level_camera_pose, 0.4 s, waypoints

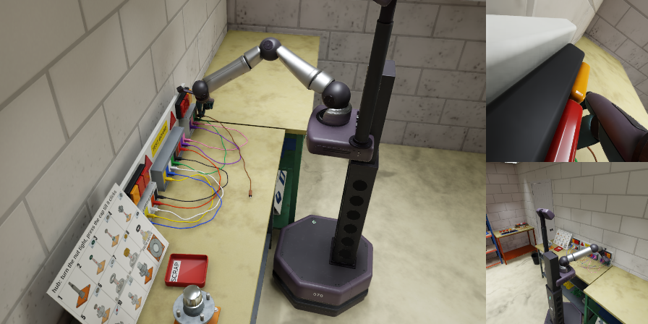R -204 1147 1828, -12 99 2, 18 0 98, 6, tips 15 36 124, 24 57 125, 7 57 124, -10 43 56, -22 42 51. Base. Camera 2070, 0 62 78, 100 0 0
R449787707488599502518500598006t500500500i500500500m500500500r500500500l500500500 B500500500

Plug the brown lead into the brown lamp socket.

R446786707487599502518500598000t506541476i496477489m498479488l501499500
